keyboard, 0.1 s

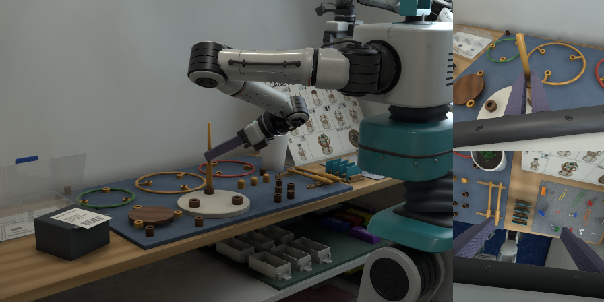R 350 247 1887, 0 100 0, 74 0 67, 128. L -40 416 1597, -82 50 28, 32 0 95, 8. Base. Camera 552, 0 25 97, 100 0 0

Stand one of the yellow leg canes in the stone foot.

L> x8
